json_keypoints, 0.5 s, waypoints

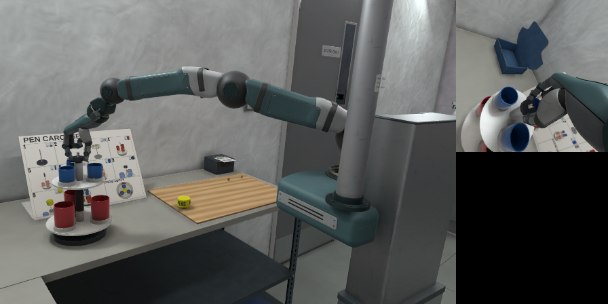R 634 554 256, 0 0 -100, 73 68 0, 14, tips 8 27 124, 21 67 125, 7 44 70. Camera -502 788 564, 80 -55 -24, -55 -83 7
{"arm": {"points": [633.9, 554.6, 376.4, 621.6, 542.9, 256.4, 646.4, 566.1, 256.4], "thumb": [7.6, 26.6, 124.4], "index": [20.5, 66.7, 125.3], "middle": [6.6, 44.5, 69.9]}}

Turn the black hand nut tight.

{"arm": {"points": [633.8, 554.3, 377.1, 618.8, 540.1, 257.1, 649.0, 568.2, 257.1], "thumb": [14.4, 22.5, 124.5], "index": [16.0, 72.9, 125.4], "middle": [6.6, 44.5, 69.1]}}
